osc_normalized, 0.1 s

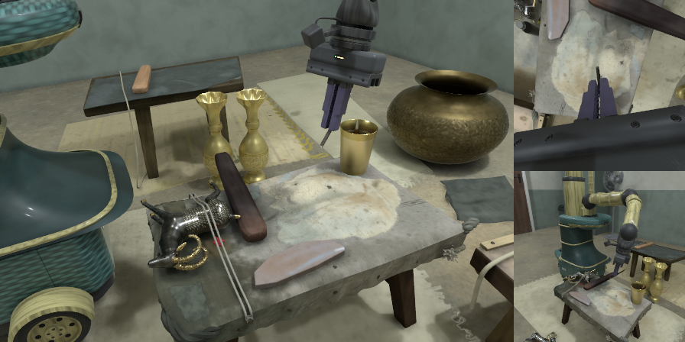R 541 -322 157, -22 -5 -97, -40 92 4, 4. Camera 197 -775 419, 34 77 -54, 90 -43 -3

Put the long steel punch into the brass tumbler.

[0.110, 0.051, 0.016, 0.038, -0.100, 0.031, 1.00]
